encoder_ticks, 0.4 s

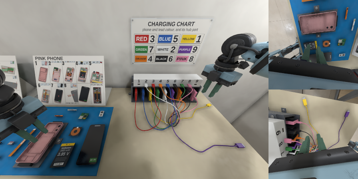R joints 139 53 -97 86 -79 99 -77, 552 -356 153, -1 0 -100, -93 -36 1, 25. L joints 151 74 -104 132 -74 96 -52, 364 320 127, 0 0 -100, 94 -34 0, 21. Torso joints 361. Base. Head 0 37. Camera 217 0 426, 80 0 -61, 0 -100 0
3629,2651,945,3032,1150,3175,1170,25,3762,2889,865,3553,1212,3138,1459,21,361,0,0,2048,2048,2472

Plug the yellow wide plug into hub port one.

3584,2694,927,2993,1112,3133,1276,25,3762,2889,864,3553,1211,3139,1459,21,361,0,0,2048,2048,2472
